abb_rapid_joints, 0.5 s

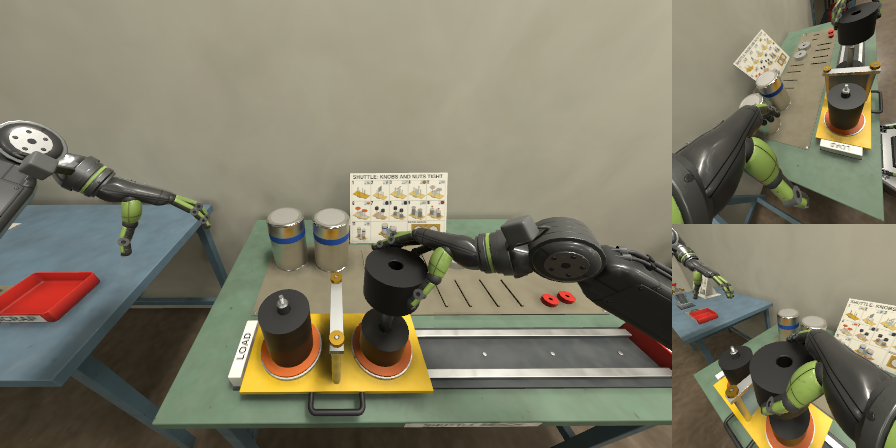R joints 59 67 -44 130 92 -50 47, 392 -107 317, -13 65 -75, 91 37 17, 96, tips 17 -8 124, 22 115 120, 3 110 123, -16 103 120, -38 83 110. L joints 78 61 -45 79 108 -97 -22, 475 341 336, -19 -15 -97, -64 77 1, 96, tips 15 24 117, 22 -116 117, 4 -117 119, -12 -118 115, -28 -113 96. Torso joints 400. Base. Head 0 34. Camera 112 1 621, 82 0 -57, 0 -100 0
T_ROB_R: MoveAbsJ [59.2,67.3,-44.5,130.0,92.4,-49.6,47.0], vmax, fine, tool0;
T_ROB_R: g_MoveTo 96.0;
T_ROB_R: Set_thumb [16.8,-7.6,123.7];
T_ROB_R: Set_index [21.7,114.7,120.3];
T_ROB_R: Set_middle [2.9,109.6,122.8];
T_ROB_R: Set_ring [-16.4,103.1,120.3];
T_ROB_R: Set_little [-38.3,82.6,110.3];
T_ROB_L: MoveAbsJ [77.6,61.3,-44.6,79.4,107.6,-97.0,-22.5], vmax, fine, tool0;
T_ROB_L: g_MoveTo 96.0;
T_ROB_L: Set_thumb [14.8,23.8,117.0];
T_ROB_L: Set_index [21.6,-116.5,117.2];
T_ROB_L: Set_middle [3.9,-117.4,118.5];
T_ROB_L: Set_ring [-12.4,-118.0,114.9];
T_ROB_L: Set_little [-28.0,-113.4,95.6];
Set_torso [400.4];
Set_base [0.0,0.0,0.0];
Set_head [0.1,34.4];

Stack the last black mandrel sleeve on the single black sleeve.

T_ROB_R: MoveAbsJ [51.5,70.5,-45.9,131.2,87.6,-40.7,41.3], vmax, fine, tool0;
T_ROB_R: g_MoveTo 89.5;
T_ROB_R: Set_thumb [14.2,14.6,125.7];
T_ROB_R: Set_index [21.5,105.4,123.7];
T_ROB_R: Set_middle [3.5,100.4,123.9];
T_ROB_R: Set_ring [-15.6,95.8,121.2];
T_ROB_R: Set_little [-33.3,75.8,111.2];
T_ROB_L: MoveAbsJ [77.6,61.3,-44.5,79.4,107.6,-97.0,-22.5], vmax, fine, tool0;
T_ROB_L: Set_thumb [15.3,24.4,116.4];
T_ROB_L: Set_index [21.6,-116.8,117.4];
T_ROB_L: Set_middle [3.8,-117.5,118.5];
T_ROB_L: Set_ring [-12.3,-117.9,114.9];
T_ROB_L: Set_little [-28.3,-114.7,94.5];
Set_base [0.2,0.2,0.0];
Set_head [0.2,34.4];
